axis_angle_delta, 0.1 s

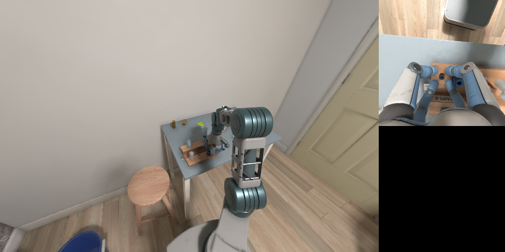R 523 -174 35, 0 0 -100, 53 85 0, 30, tips 0 -24 157, 25 0 157, 0 24 157, -24 0 157. Base. Camera 23 139 671, 76 -22 -60, -28 -96 0

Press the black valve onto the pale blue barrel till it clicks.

position: 0.0 0.0 0.0; gripper: 2.0; thumb: 0.0 0.4 0.0; index: -0.5 0.0 0.0; middle: 0.0 -0.5 0.0; ring: 0.4 0.0 0.0
base: 0.0 0.0 0.0
